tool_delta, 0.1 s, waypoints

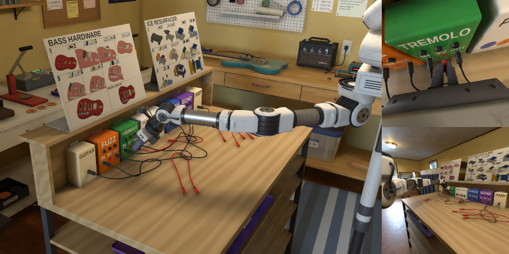R -193 695 1413, -53 79 31, 50 -1 87, 10. Base. Camera 1600, 1 39 92, 100 -3 0

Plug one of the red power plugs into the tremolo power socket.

R504499503501501500490 B500500500
